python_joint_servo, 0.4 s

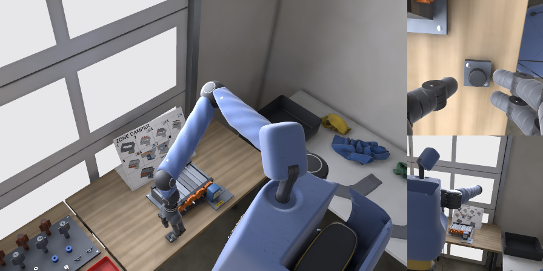R joints 87 20 -119 121 -65 -17 13, 516 -23 72, 0 0 -100, -100 9 0, 42, tips 0 -33 176, 15 31 178, -15 31 178. Torso joints 900. Base. Camera -164 689 1736, 42 -55 -72, -76 -64 5
arm.servo_j([1.517, 0.354, -2.070, 2.108, -1.141, -0.300, 0.219])
arm.gripper.move(0.042)
arm.move_thumb(0.000, -0.033, 0.176)
arm.move_index(0.015, 0.031, 0.178)
arm.move_middle(-0.015, 0.031, 0.178)
torso.move(0.900)
base.move(0.000, 0.000, 0.000)

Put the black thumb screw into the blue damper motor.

arm.servo_j([1.478, 0.351, -2.086, 2.075, -1.121, -0.333, 0.189])
arm.gripper.move(0.030)
arm.move_thumb(0.000, -0.027, 0.176)
arm.move_index(0.015, 0.024, 0.178)
arm.move_middle(-0.015, 0.024, 0.178)
base.move(0.000, 0.000, -0.001)
